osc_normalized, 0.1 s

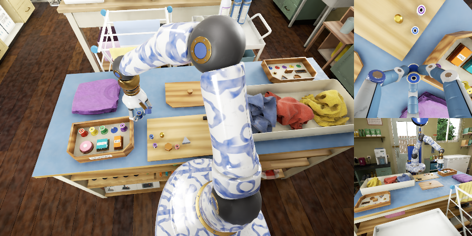R 442 262 119, 1 1 -100, -9 100 0, 19, tips 0 -16 146, 16 9 146, -15 9 146. Base. Camera 10 144 737, 54 -5 -84, -10 -100 0

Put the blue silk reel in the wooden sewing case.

[-0.008, 0.160, -0.006, 0.001, -0.006, 0.160, 0.94, 0.000, 0.000, 0.000, 0.000, 0.000, 0.000, 0.000, 0.000, 0.000, 0.000, 0.000, 0.000]
